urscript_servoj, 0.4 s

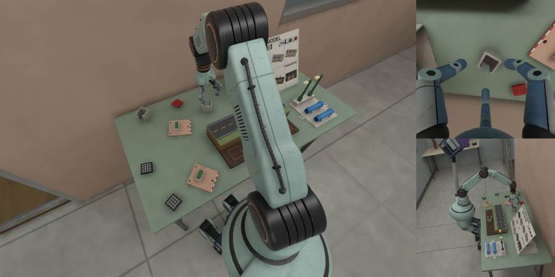R joints 26 39 77 -2 55 -73, 502 -279 118, -5 -9 -99, 66 75 -10, 77, tips 0 -47 146, 40 23 147, -40 23 147. Torso joints 220. Base. Camera 27 162 704, 40 -37 -84, -68 -73 0
servoj([0.4499, 0.6787, 1.3477, -0.0324, 0.9672, -1.2775])
rq_move(116)
set_thumb([0.000, -0.047, 0.146])
set_index([0.040, 0.023, 0.147])
set_middle([-0.040, 0.023, 0.147])
set_torso([0.220])
set_base([0.000, 0.000, 0.0000])

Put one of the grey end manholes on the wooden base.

servoj([0.4243, 0.7484, 1.2735, -0.0789, 1.0023, -1.2468])
rq_move(115)
set_index([0.041, 0.024, 0.147])
